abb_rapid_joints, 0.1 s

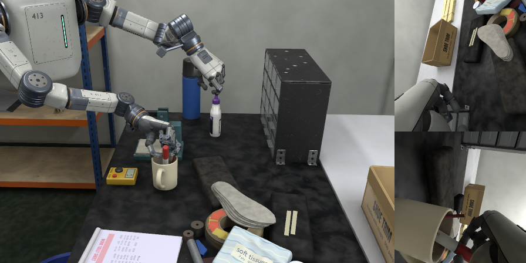R joints 53 -4 -96 64 -13 -59 27, 541 102 869, 73 -41 -54, 50 87 1, 7, tips 18 31 106, 18 61 108, 7 45 63, -10 43 56, -22 42 51. L joints 52 48 -40 97 37 -91 19, 519 307 1018, -10 33 -94, -99 1 11, 11, tips 18 -28 107, 17 -66 107, 7 -44 74, -10 -40 66, -21 -39 59. Torso joints 635. Camera 1352 -550 1473, -65 62 -44, 69 72 1
T_ROB_R: MoveAbsJ [53.5,-4.4,-95.6,63.6,-12.7,-58.6,26.7], vmax, fine, tool0;
T_ROB_R: g_MoveTo 6.7;
T_ROB_R: Set_thumb [17.7,31.2,106.4];
T_ROB_R: Set_index [17.9,60.9,108.1];
T_ROB_R: Set_middle [6.7,45.0,63.0];
T_ROB_R: Set_ring [-10.1,42.5,55.7];
T_ROB_R: Set_little [-22.0,41.9,50.7];
T_ROB_L: MoveAbsJ [52.1,48.1,-39.5,96.7,36.6,-91.1,19.2], vmax, fine, tool0;
T_ROB_L: g_MoveTo 11.3;
T_ROB_L: Set_thumb [17.8,-28.3,106.6];
T_ROB_L: Set_index [17.5,-65.7,107.4];
T_ROB_L: Set_middle [6.6,-43.6,74.1];
T_ROB_L: Set_ring [-10.0,-40.2,65.8];
T_ROB_L: Set_little [-21.1,-39.4,59.3];
Set_torso [634.8];

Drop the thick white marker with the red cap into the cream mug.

T_ROB_R: MoveAbsJ [53.2,-4.2,-95.0,64.0,-13.0,-58.6,26.1], vmax, fine, tool0;
T_ROB_R: g_MoveTo 3.2;
T_ROB_R: Set_thumb [17.2,32.2,105.9];
T_ROB_R: Set_index [18.4,58.4,107.1];
T_ROB_R: Set_middle [6.7,44.3,62.7];
T_ROB_R: Set_ring [-10.2,42.8,55.4];
T_ROB_R: Set_little [-21.5,41.5,51.1];
T_ROB_L: g_MoveTo 11.4;
T_ROB_L: Set_thumb [17.7,-28.4,106.7];
T_ROB_L: Set_index [17.4,-65.6,107.3];
T_ROB_L: Set_middle [6.6,-43.7,73.5];
T_ROB_L: Set_ring [-10.0,-40.2,65.7];
T_ROB_L: Set_little [-21.6,-39.1,59.5];
